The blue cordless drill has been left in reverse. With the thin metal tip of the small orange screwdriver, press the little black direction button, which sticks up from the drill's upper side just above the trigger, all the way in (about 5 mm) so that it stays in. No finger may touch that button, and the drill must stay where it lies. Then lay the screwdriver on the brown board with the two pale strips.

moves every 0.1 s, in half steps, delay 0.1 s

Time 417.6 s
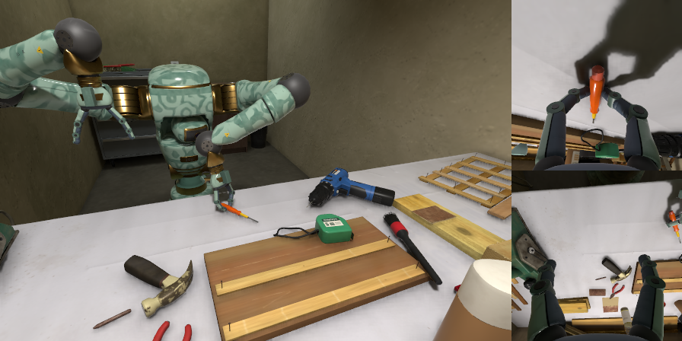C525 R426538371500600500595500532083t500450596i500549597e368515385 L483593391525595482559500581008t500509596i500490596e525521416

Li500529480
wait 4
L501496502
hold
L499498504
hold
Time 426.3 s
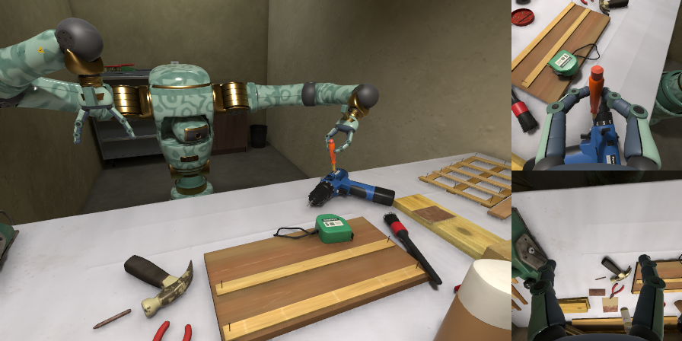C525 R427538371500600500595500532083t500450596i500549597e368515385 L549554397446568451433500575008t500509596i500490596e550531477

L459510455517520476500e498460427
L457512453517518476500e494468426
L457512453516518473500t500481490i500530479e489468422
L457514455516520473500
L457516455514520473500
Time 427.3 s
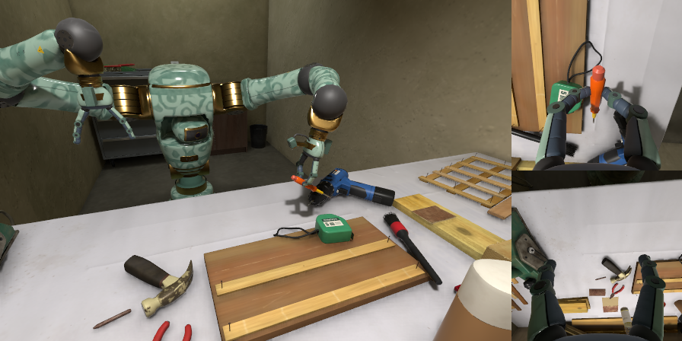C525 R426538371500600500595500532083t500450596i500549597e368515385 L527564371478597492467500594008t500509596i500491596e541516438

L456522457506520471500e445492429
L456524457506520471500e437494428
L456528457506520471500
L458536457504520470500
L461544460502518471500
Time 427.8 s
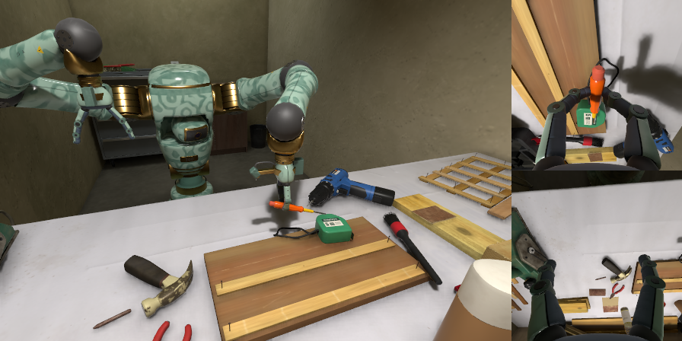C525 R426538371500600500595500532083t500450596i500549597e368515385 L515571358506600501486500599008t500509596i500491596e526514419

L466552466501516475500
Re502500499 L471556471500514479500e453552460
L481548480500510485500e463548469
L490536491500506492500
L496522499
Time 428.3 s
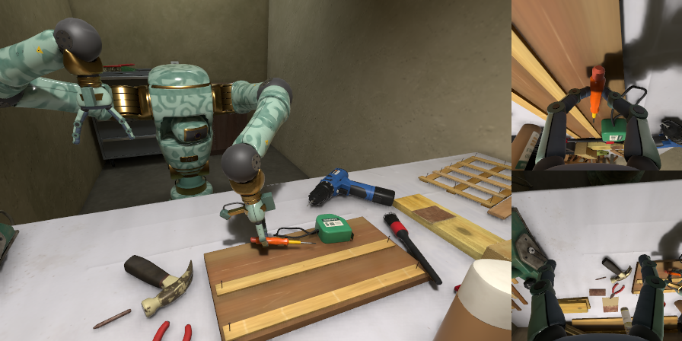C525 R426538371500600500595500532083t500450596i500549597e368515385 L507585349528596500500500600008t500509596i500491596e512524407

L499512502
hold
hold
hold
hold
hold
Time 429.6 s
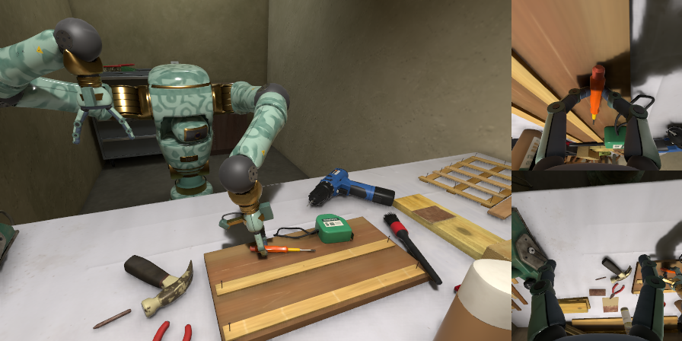C525 R426538371500600500595500532083t500450596i500549597e368515385 L507589348529596500501500600008t500509596i500491596e511526406

Lt500503500i500498500
Lt500504500i500496500
Lt500507500i500494500
hold
Lt500503500
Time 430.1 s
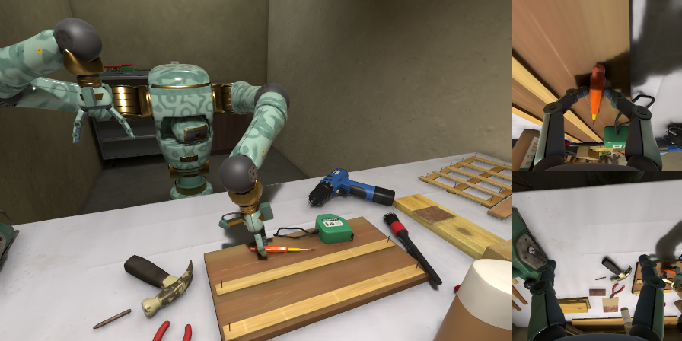C525 R426538371500600500595500532083t500450596i500549597e368515385 L507589348529596500501500600017t500514597i500486596e511526406

hold
L499490504
L496480505t500503500i500497500
L493466509t500512500i500488500
L490450514
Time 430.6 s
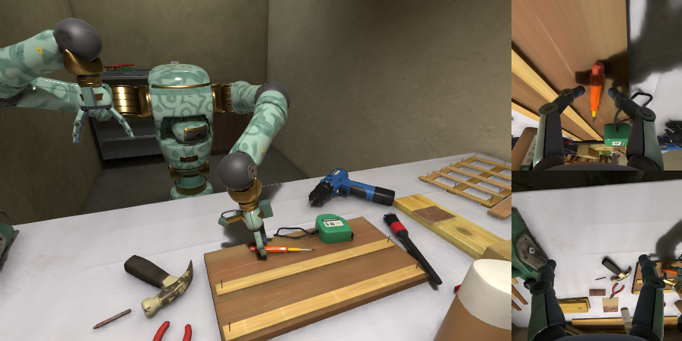C525 R426538371500600500595500532083t500450596i500549597e368515385 L507587349529596500501500600025t500518597i500482597e512525407

L486436521
L480428526
L483436524e501458513
L486448519
L492468512
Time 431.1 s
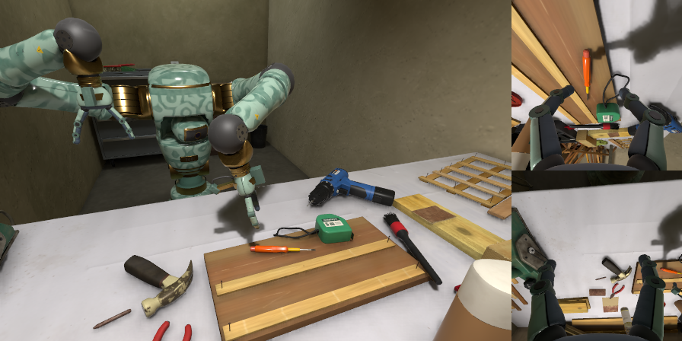C525 R426538371500600500595500532083t500450596i500549597e368515385 L503571353529596500501500600047t500529597i500471597e514514411

L498488508
hold
hold
hold
hold
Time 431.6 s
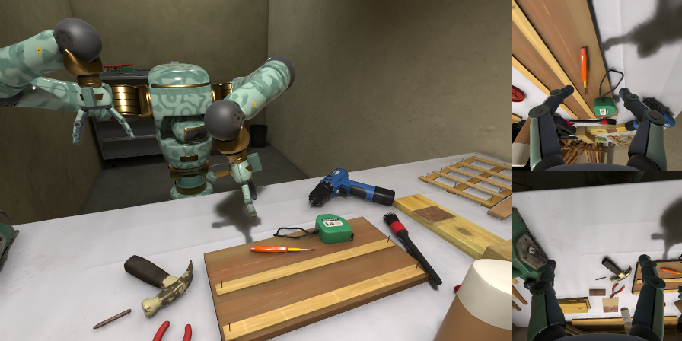C525 R426538371500600500595500532083t500450596i500549597e368515385 L501567355529596500501500600047t500529597i500471597e514511412

hold
hold
hold
hold
hold
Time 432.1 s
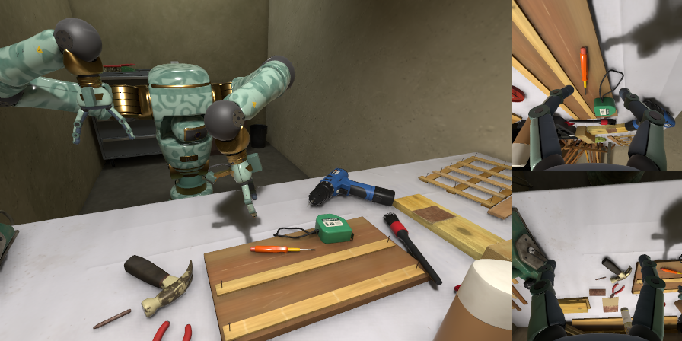C525 R426538371500600500595500532083t500450596i500549597e368515385 L501567355529596500501500600047t500529597i500471597e514511412

done
